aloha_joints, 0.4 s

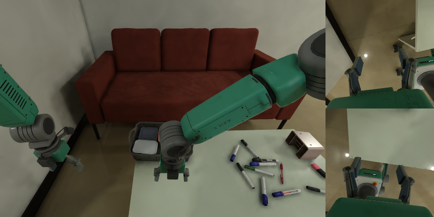R joints 106 5 53 106 91 53 -82, 413 -28 646, 8 -1 -100, -1 -100 0, 86. L joints 129 7 -5 115 2 -9 -12, 449 353 650, 8 0 -100, -1 -100 0, 86. Torso joints 135. Base. Head 0 36. Camera 131 2 1154, 81 0 -59, 0 -100 0
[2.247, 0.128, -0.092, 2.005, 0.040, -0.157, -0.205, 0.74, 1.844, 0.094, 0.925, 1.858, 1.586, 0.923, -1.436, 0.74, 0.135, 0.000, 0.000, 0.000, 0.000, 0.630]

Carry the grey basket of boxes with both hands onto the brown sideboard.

[2.135, 0.020, -0.024, 1.780, 0.092, -0.177, -0.134, 0.60, 1.808, 0.165, 0.864, 1.689, 1.544, 0.877, -1.614, 0.60, 0.135, 0.000, 0.000, 0.000, 0.000, 0.630]
